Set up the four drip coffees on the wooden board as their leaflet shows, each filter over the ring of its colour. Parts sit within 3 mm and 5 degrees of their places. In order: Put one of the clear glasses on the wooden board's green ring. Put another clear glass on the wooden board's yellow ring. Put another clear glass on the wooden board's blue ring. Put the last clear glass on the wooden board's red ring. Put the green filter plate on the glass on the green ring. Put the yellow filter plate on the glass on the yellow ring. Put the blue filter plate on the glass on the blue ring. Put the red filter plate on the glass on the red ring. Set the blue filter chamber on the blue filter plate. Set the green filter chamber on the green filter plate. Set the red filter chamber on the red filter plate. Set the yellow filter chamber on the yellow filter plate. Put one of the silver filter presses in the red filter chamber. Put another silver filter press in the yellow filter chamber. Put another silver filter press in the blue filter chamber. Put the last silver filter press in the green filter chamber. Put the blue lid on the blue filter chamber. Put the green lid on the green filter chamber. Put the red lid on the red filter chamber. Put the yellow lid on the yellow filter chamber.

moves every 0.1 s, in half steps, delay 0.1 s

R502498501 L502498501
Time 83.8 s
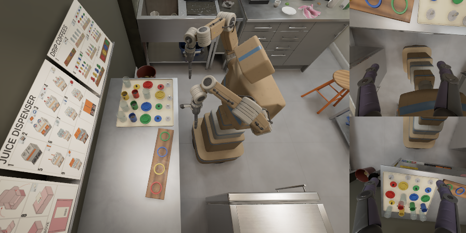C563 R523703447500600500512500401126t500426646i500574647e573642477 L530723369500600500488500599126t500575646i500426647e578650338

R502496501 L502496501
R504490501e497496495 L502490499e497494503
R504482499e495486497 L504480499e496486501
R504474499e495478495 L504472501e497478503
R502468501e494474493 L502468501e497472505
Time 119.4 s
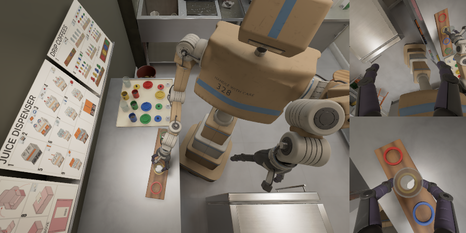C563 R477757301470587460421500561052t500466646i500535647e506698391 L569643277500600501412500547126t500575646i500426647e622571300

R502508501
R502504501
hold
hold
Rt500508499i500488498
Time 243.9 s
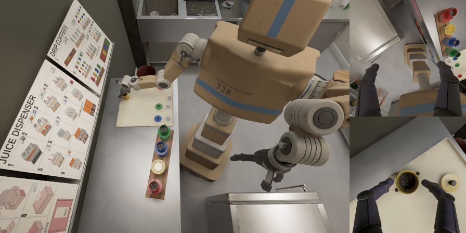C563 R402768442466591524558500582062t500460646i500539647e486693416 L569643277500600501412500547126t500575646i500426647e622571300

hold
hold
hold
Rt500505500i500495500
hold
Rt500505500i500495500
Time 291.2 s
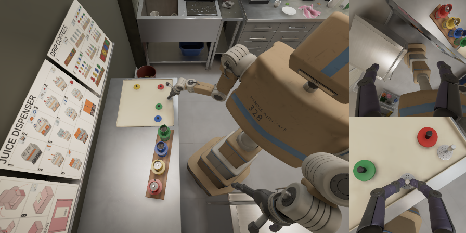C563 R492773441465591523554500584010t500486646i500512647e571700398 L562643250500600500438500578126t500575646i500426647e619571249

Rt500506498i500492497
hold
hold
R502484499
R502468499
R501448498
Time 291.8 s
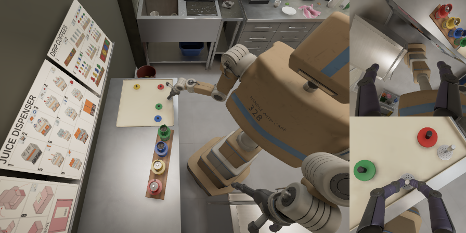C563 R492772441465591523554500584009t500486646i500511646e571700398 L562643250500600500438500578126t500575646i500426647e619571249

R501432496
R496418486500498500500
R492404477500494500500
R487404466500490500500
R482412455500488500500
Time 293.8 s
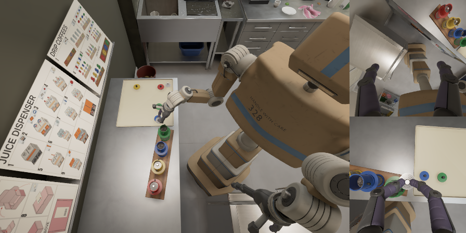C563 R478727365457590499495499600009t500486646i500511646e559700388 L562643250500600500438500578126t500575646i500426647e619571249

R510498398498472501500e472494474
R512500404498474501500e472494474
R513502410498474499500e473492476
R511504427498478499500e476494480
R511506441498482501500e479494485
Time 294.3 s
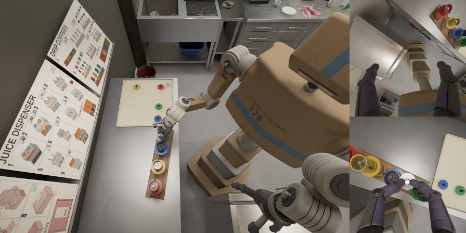C563 R480728339459591488470499596009t500486646i500511646e552699383 L562643249500600500438500578126t500575646i500426647e619571249

R509510463498490501500e484496494
R506510478498494499500e487496499
R504506491e494498500
hold
hold
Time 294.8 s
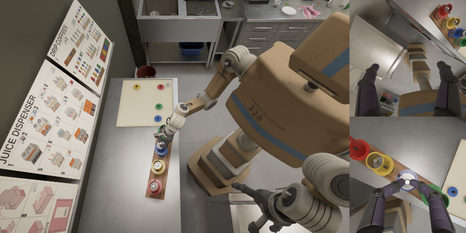C563 R481730329461591484462500592009t500486646i500511646e549698382 L562643249500600500438500578126t500575646i500426647e619571249

hold
R502496501
hold
hold
R503506503
R503516503
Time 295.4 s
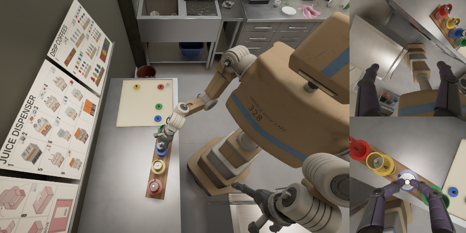C563 R481731329461591483462500592009t500486646i500511646e549698382 L562643249500600501438500578126t500575646i500426647e619571249

R501522504
R502524501
R502518501
R502514501
R504510499
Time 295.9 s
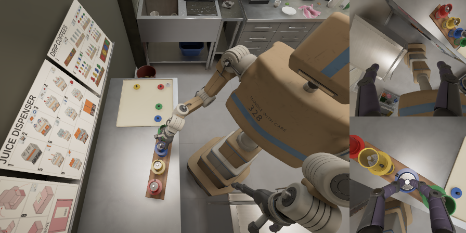C563 R481737329461591484462500592009t500486646i500511646e547698387 L562643250500600500438500578126t500575646i500426647e619571249

R502504501
hold
Rt500506498i500493498
hold
hold
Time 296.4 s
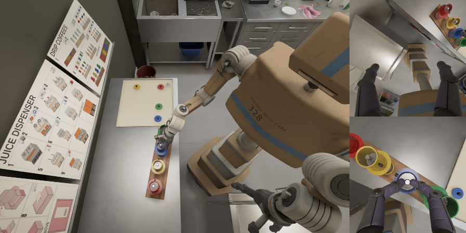C563 R481738329461591484462500592009t500487646i500512647e546697389 L562643249500600501438500578126t500575646i500426647e619571249

R502498499t500503499i500496499
Rt500499500i500499500
R502496501501500502500t500497500i500502499
hold
hold
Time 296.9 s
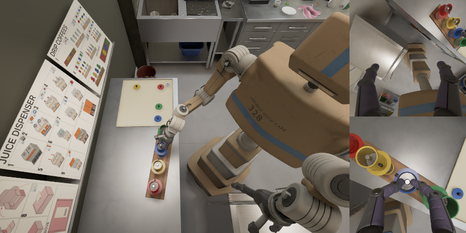C563 R481739329461590484462500592012t500485646i500513647e546697389 L562643249500600500438500578126t500575646i500426647e619571249

Rt500501500i500502500
Rt500501500
hold
Rt500499500
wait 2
R502482499t500496500i500504500
R502464501
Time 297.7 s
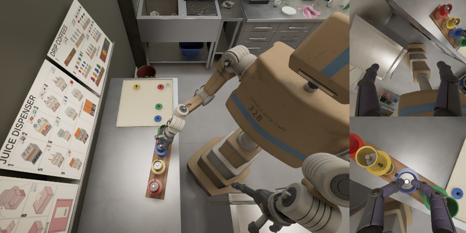C563 R481738329461591484462500592015t500484646i500515646e546697389 L562643250500600500438500578126t500575646i500426647e619571249

R501446510500502500500
R497440528500508500500
R492456562500518500500
R489482590502524499500e520506507
R490498602502526501500e520506521
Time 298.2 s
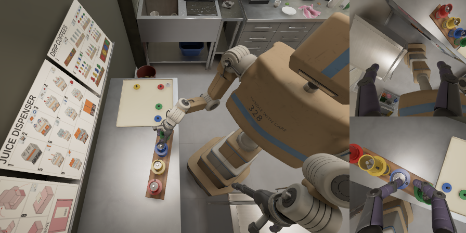C563 R479727339460591487470501595022t500480646i500519646e552699382 L562643249500600501438500578126t500575646i500426647e619571249

R491504606501528502500
R495506605501530502500
R501506603502530501500
R505506604502528499500
R511506603502526499500
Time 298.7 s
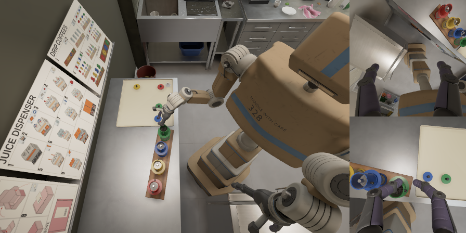C563 R478729365457590497494500600022t500480646i500519646e560700388 L562643250500600501438500578126t500575646i500426647e619571249

R513506604502528501500
R515504604501530502500
R517506603500530500500
R517506603502530499500
R517506603502530501500
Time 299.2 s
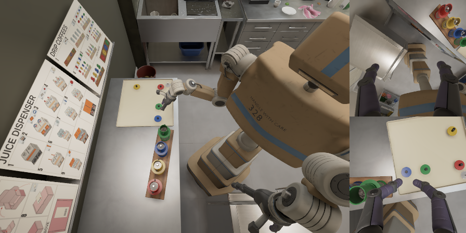C563 R481732396459591509522501597022t500480646i500519646e568701389 L562643250500600501438500578126t500575646i500426647e619571249

R517506603502530501500
R513506604502530499500
R511506603502530499500
R509506603502530501500
R505508604502528501500
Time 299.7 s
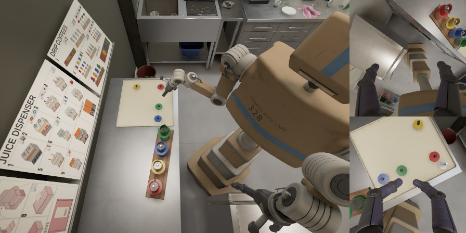C563 R485735425463591520549500587022t500480646i500519646e568701391 L562643250500600501438500578126t500575646i500426647e619571249

R504514600502526499500
R502518601502526499500
R505526602502526499500
R505532598501524502500e484488558
R506540592501522502500e489486559
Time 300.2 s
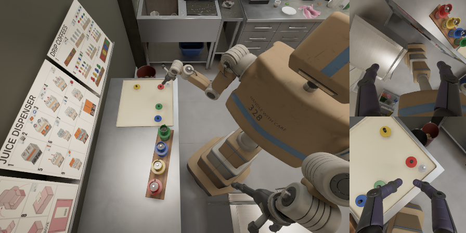C563 R486741453470591529569500573022t500480646i500519646e562699401 L562643250500600500438500578126t500575646i500426647e619571249

R506550585502520499500
R507560571502516499500
R506566554501512502500
R507560533501506502500
R505552519502504501500
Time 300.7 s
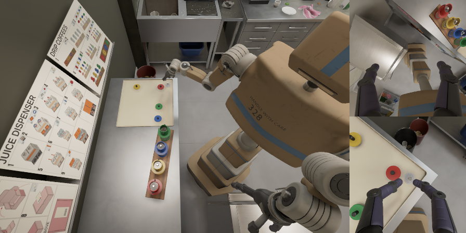C563 R487758473474591533579500561022t500480646i500519646e557695414 L562643250500600500438500578126t500575646i500426647e619571249

R503538505
R502524501
R502510499500500500500
hold
hold
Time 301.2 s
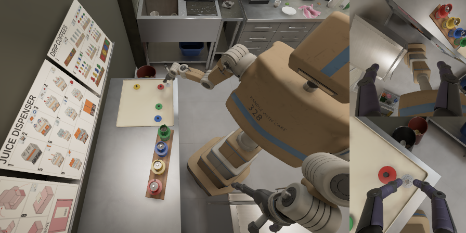C563 R487766475475591534580500560022t500480646i500519646e555694416 L562643250500600501438500578126t500575646i500426647e619571249

hold
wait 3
R504506499
R504514499
R502516499
R504518499
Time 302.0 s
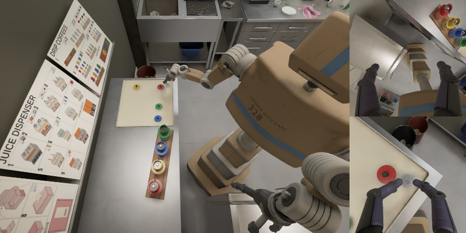C563 R488769475475591534580500560022t500480646i500519646e555694416 L562643250500600500438500578126t500575646i500426647e619571249

R504516499
R502512499
R502508499
R502504499
hold
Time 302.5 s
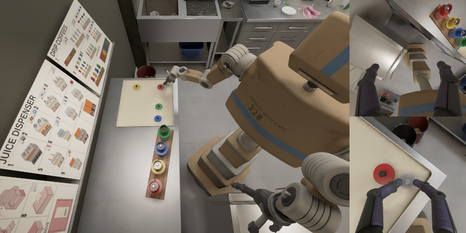C563 R487773475475591534580500560022t500480646i500519646e553693417 L562643250500600500438500578126t500575646i500426647e619571249

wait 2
Rt500504500i500496500
hold
Rt500504500i500496500
Rt500504500i500495500
Rt500504500
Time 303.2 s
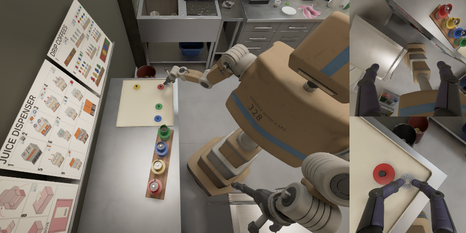C563 R487773475475591534580500560015t500484646i500516646e552693417 L562643250500600500438500578126t500575646i500426647e619571249

Rt500504500i500495500
Rt500501499i500498499
Rt500504498i500493497
Rt500505498i500492497
Ri500492497
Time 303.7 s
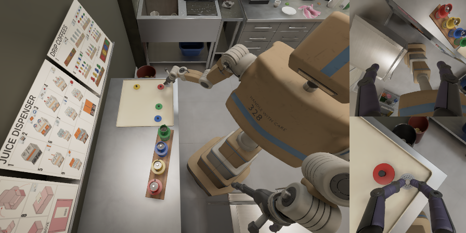C563 R488773475475591534580500560009t500487646i500513646e553693417 L562643250500600500438500578126t500575646i500426647e619571249

hold
hold
R502482499
R500468494500498500500
R498460476500494500500
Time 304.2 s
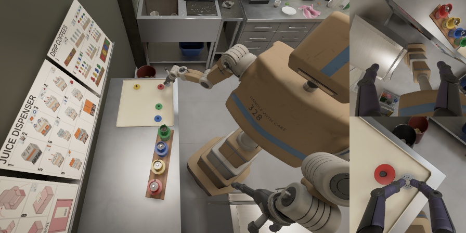C563 R487771475475591534580500560009t500487646i500512646e553694417 L562643250500600500438500578126t500575646i500426647e619571249

R492454456500490500500
R486454431500486500500e529514476
R481456414500482500500e528512472
R483460405498478501500e523512469
R484462403498476501500
